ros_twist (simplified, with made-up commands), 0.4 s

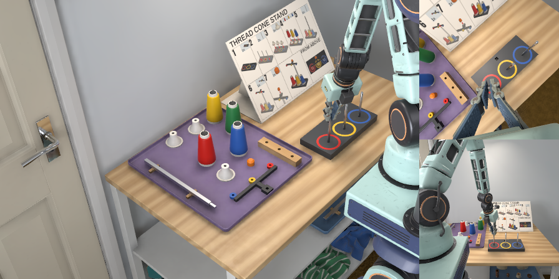R 396 -211 138, 29 -17 -94, -49 -87 0, 7. Base. Camera -394 1028 1287, 56 -52 -65, -72 -69 -7

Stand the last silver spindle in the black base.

twist: {linear: {x: 0.000, y: 0.000, z: -0.024}, angular: {x: 0.00, y: 0.00, z: 0.00}}
gripper: {position: 0.000}
cmd_vel: {linear: {x: 0.000, y: 0.000}, angular: {z: 0.000}}
